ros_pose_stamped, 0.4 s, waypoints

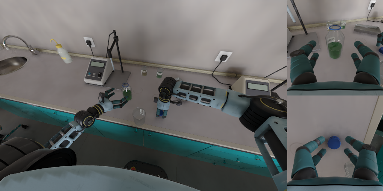R 447 -22 33, 0 0 -100, -100 -1 0, 49, tips 19 -32 131, 19 33 131, -19 33 131, -19 -33 131. L 462 244 97, 90 -36 -24, -37 -93 0, 92, tips 19 54 131, 19 -54 132, -19 -54 132, -19 54 132. Camera 126 18 579, 60 13 -79, 22 -98 0
right_pose: {position: {x: 0.4470, y: -0.0221, z: 0.0328}, orientation: {x: 0.710, y: -0.705, z: 0.001, w: 0.002}}
right_gripper: {position: 0.0490}
right_thumb: {thumb_x: 0.0186, thumb_y: -0.0324, thumb_z: 0.1311}
right_index: {index_x: 0.0186, index_y: 0.0328, index_z: 0.1312}
right_middle: {middle_x: -0.0186, middle_y: 0.0328, middle_z: 0.1312}
right_ring: {ring_x: -0.0186, ring_y: -0.0327, ring_z: 0.1312}
left_pose: {position: {x: 0.4624, y: 0.2444, z: 0.0971}, orientation: {x: 0.772, y: -0.151, z: 0.606, w: 0.116}}
left_gripper: {position: 0.0921}
left_thumb: {thumb_x: 0.0186, thumb_y: 0.0543, thumb_z: 0.1315}
left_index: {index_x: 0.0186, index_y: -0.0540, index_z: 0.1317}
left_middle: {middle_x: -0.0186, middle_y: -0.0539, middle_z: 0.1317}
left_ring: {ring_x: -0.0186, ring_y: 0.0540, ring_z: 0.1317}

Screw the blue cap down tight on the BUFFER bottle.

right_pose: {position: {x: 0.4471, y: -0.0223, z: 0.0159}, orientation: {x: 0.710, y: -0.704, z: 0.002, w: 0.001}}
right_gripper: {position: 0.0473}
right_thumb: {thumb_x: 0.0186, thumb_y: -0.0320, thumb_z: 0.1310}
right_index: {index_x: 0.0186, index_y: 0.0315, index_z: 0.1310}
right_middle: {middle_x: -0.0186, middle_y: 0.0316, middle_z: 0.1310}
right_ring: {ring_x: -0.0186, ring_y: -0.0315, ring_z: 0.1309}
left_pose: {position: {x: 0.5114, y: 0.2247, z: 0.0731}, orientation: {x: 0.773, y: -0.152, z: 0.605, w: 0.116}}
left_gripper: {position: 0.0733}
left_thumb: {thumb_x: 0.0186, thumb_y: 0.0505, thumb_z: 0.1318}
left_index: {index_x: 0.0186, index_y: -0.0496, index_z: 0.1322}
left_middle: {middle_x: -0.0186, middle_y: -0.0496, middle_z: 0.1322}
left_ring: {ring_x: -0.0186, ring_y: 0.0486, ring_z: 0.1322}
